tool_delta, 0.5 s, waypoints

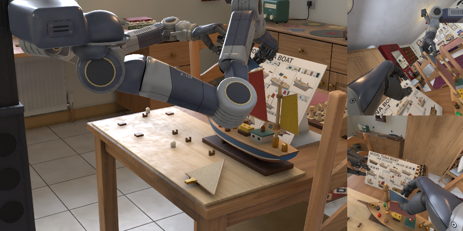R 231 335 1487, -22 89 41, 85 -3 52, 18, tips 15 30 125, 24 64 126, 7 64 126, -10 41 66, -22 39 59. L 175 342 1682, 64 65 -42, -54 76 35, 10, tips 15 -29 125, 15 -65 125, 7 -43 74, -9 -41 66, -21 -39 59. Base. Camera 651, 0 32 95, 100 1 0

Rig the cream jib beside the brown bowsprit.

R495493461500499501503t500498500i500500500m500500500r500500500l500500500 L500500500500500500501t500501500i500500500m500500500r500500499l500500500 B500500500
